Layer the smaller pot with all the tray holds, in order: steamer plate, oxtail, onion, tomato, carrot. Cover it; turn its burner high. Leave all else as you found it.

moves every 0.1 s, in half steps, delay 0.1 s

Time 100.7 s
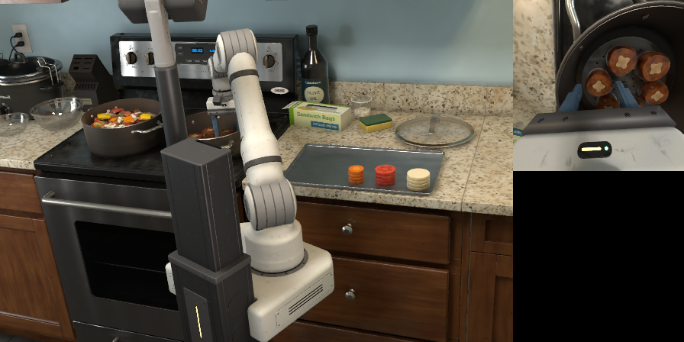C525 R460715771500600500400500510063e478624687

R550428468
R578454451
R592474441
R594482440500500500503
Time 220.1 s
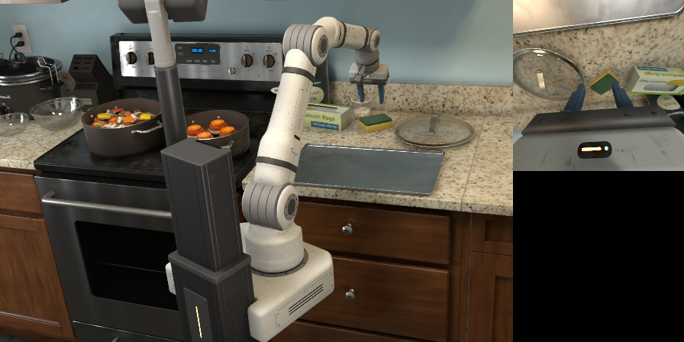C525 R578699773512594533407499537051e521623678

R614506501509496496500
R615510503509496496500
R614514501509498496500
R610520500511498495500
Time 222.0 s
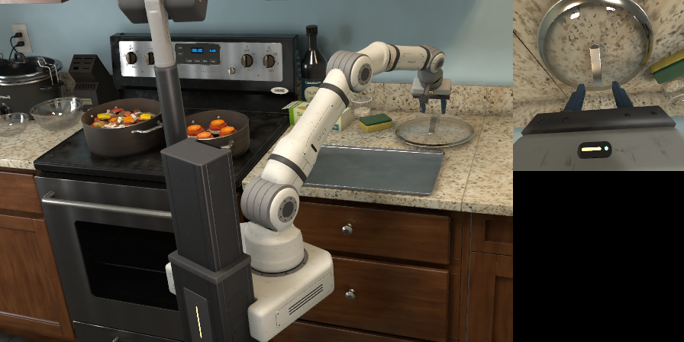C525 R624714775518588544408500538051e549646685

R505526513499502498500
R502514508
R501504502500500500500
hold
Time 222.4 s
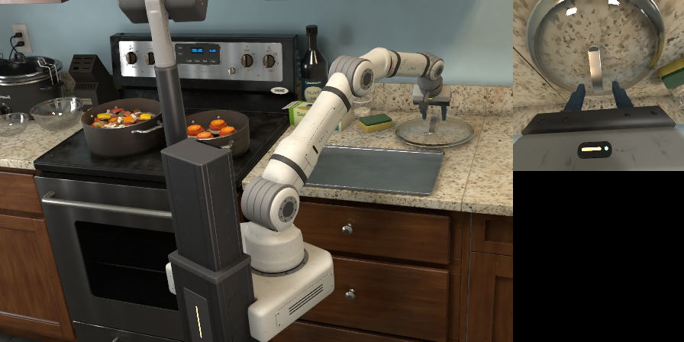C525 R625719777519588544408501539051e550649687

R499500498500500500460
R498498501500500500460
R500498500500500500460
R500500500500500500460
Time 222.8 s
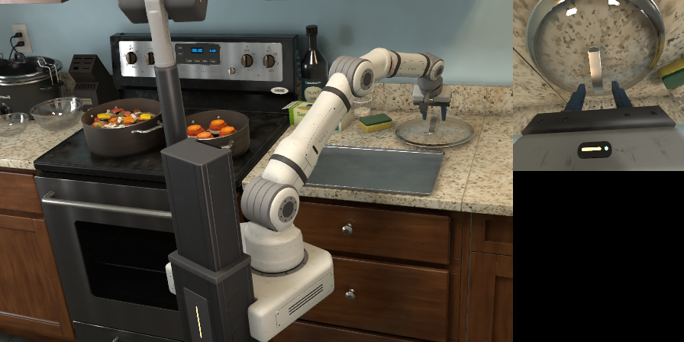C525 R625719777519588544408500539040e550649687

R500500500500500500464
hold
hold
hold
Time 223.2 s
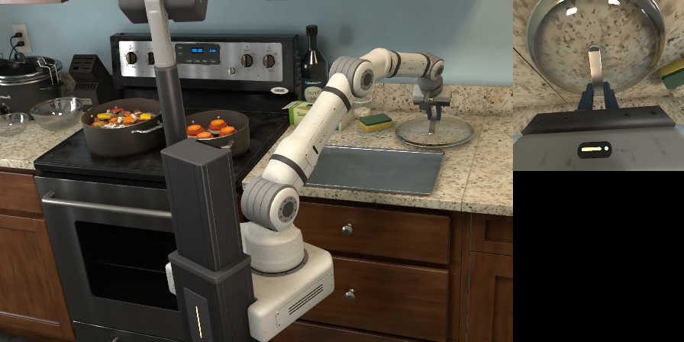C525 R625719777519588544408500538018e550649687

hold
hold
R500470500
R496438499
R479406499
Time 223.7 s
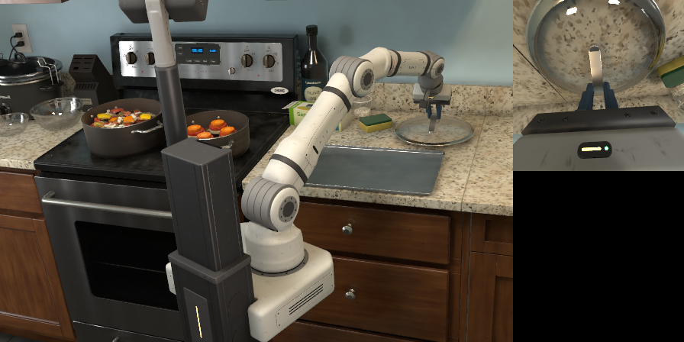C525 R625714777518588543408500539018e549648687

R458396498502496499500
R430410500502494499500
R409434499502494499500
R394452499500494500500
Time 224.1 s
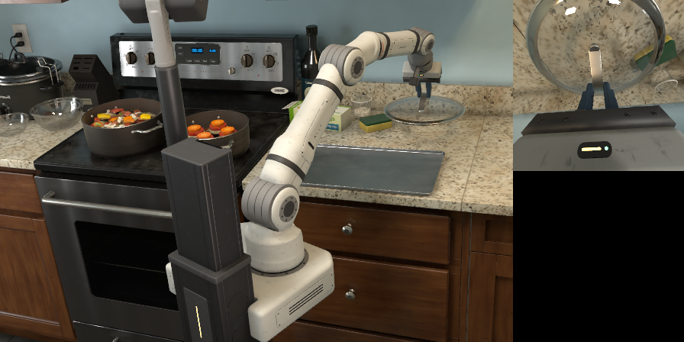C525 R612696777517588545407500536018e540636682

R390462500500492500500
R388474500500492500500
R386482499500492500500
R384484499500492500500
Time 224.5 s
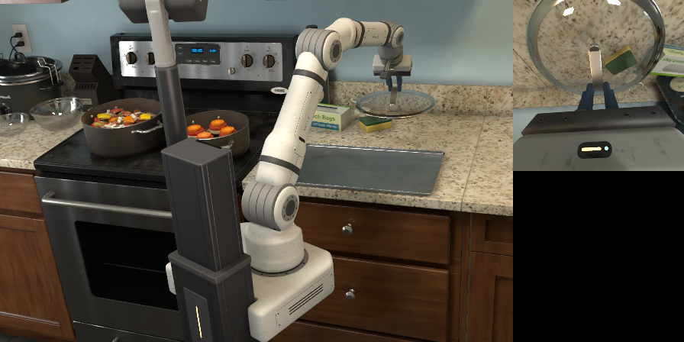C525 R588691777515588546405500531018e526624677

R386486499500492500500
R386490499500492500500
R386490499500492500500
R386490499500492500500
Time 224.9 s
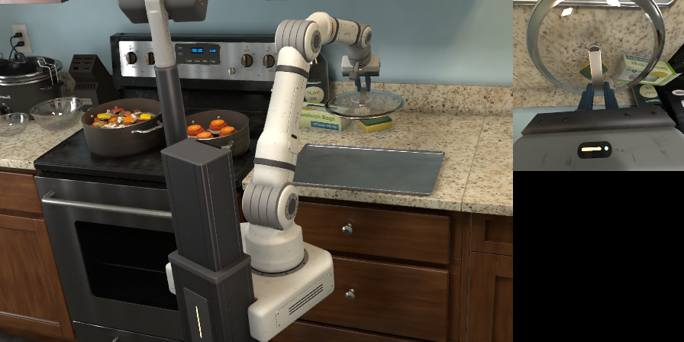C525 R567690778513588546403501526018e516618672

R385490497501492502500
R386490499501494502500
R386490499500494500500
R386492499500494500500
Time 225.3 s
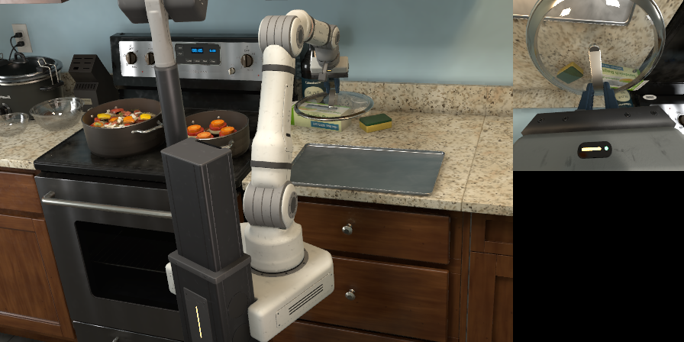C525 R542688778511588547402500522018e506613667

R386494499500494500500
R386494499500494500500
R386494499
R386494499500496500500
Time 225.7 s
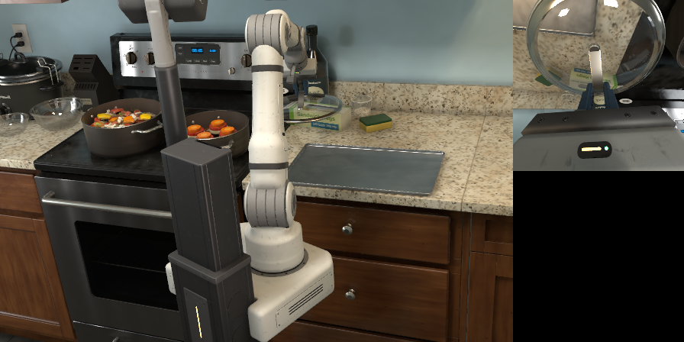C525 R515688778509588547402501518018e496610662

R386496499
R386498499501496502500
R386498499
R388498498
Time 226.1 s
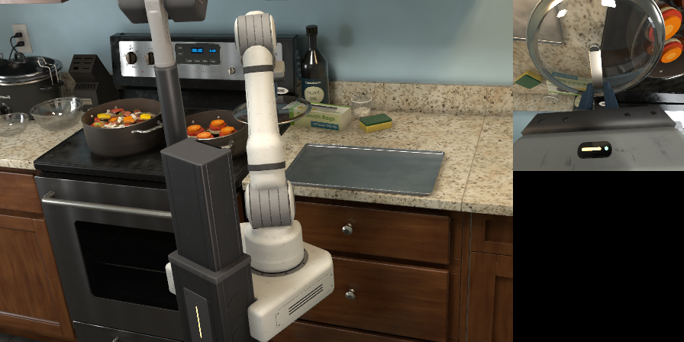C525 R494688778508588547401500516018e491610661

R388498500500498500500
R386498501
R386498499
R388500498
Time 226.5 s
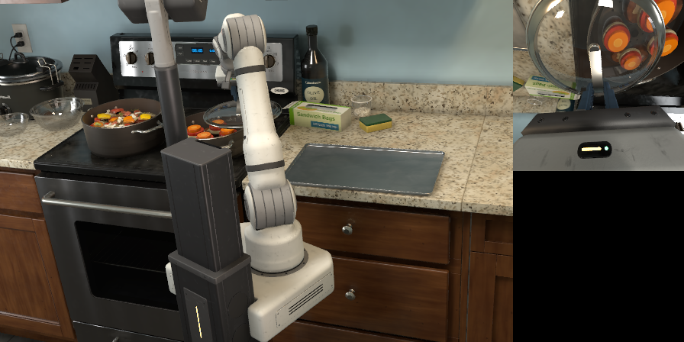C525 R469688778508588547401500515018e484610663

R392500499
R411500498
R434498499
R467496498
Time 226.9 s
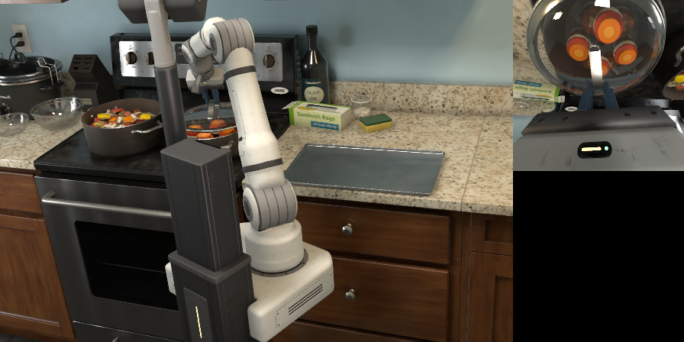C525 R448689778507588547401500515018e476613666

hold
R500496500
hold
hold
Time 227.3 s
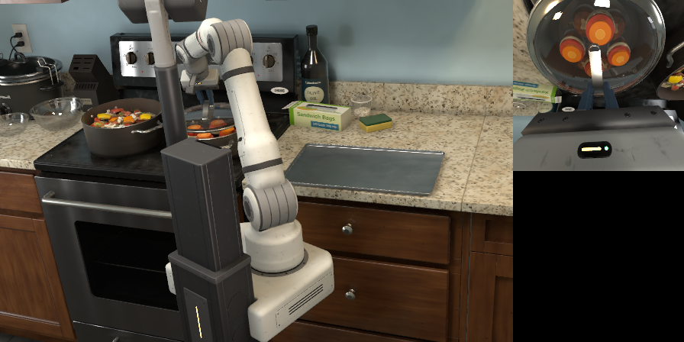C525 R446689778507588547401500515018e475613667

R501506496
R502516493
R501520496
R502520499500500500527
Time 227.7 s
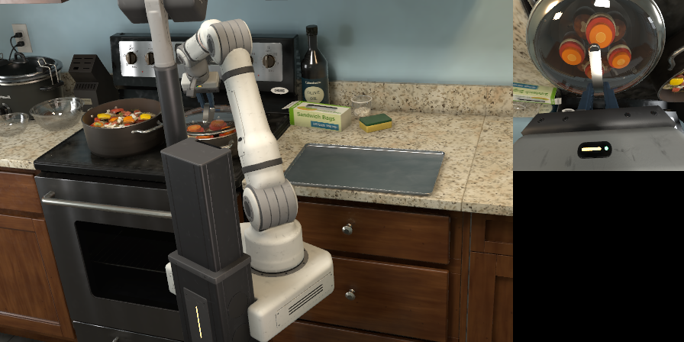C525 R446692778507588547401500515018e475613668

hold
R501502498
hold
hold
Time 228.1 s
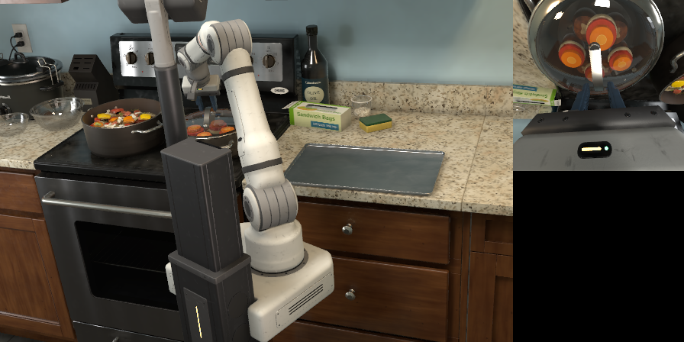C525 R446694777507588548401500515037e474614668

hold
hold
hold
R500470500
R504438507501500498500
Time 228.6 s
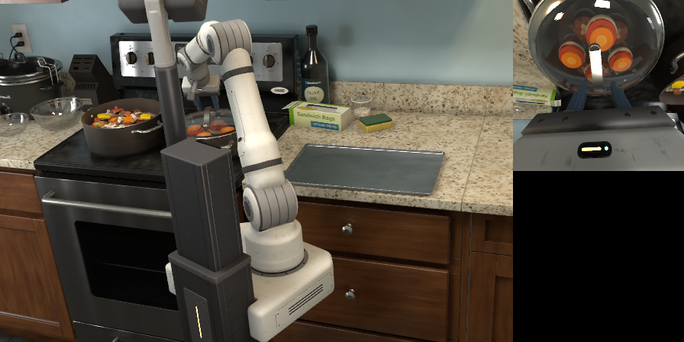C525 R446694777507588547401500515045e474614668

R521424532514502496500
R541432562523506494497
R557458584531508492500
R564482595537510490500
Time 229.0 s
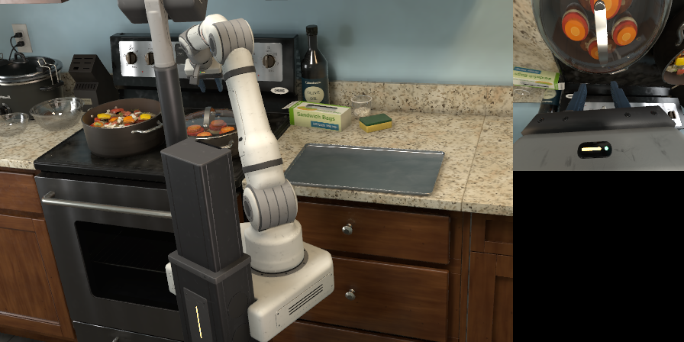C525 R452679786511582557402501518045e476613667

R564498597539510490500
R566504596539508490500
R567506598538508488500
R566506596538510488496
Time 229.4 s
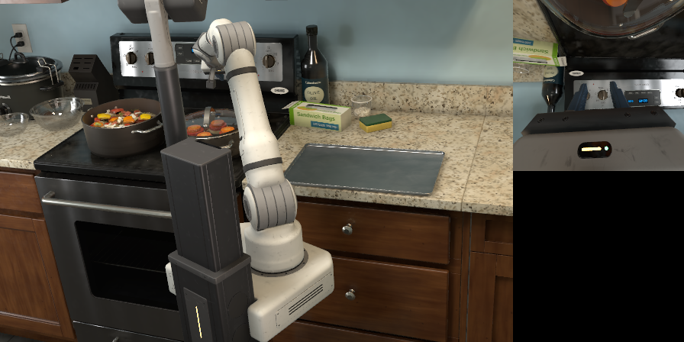C525 R466678807521563575403503525042e477617675

R566506594541510489500
R566504594541508489500
R566504594539508490500
R563504591539508490500
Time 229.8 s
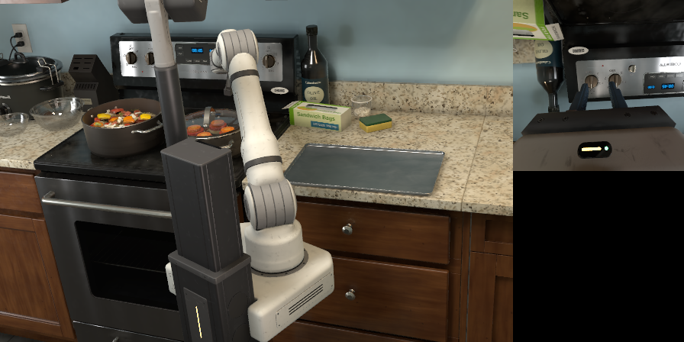C525 R482679829532535588406502533038e479628692

R551504576533506491500
R537502554523504494497
R520500528514504496497
R506500509506502498497
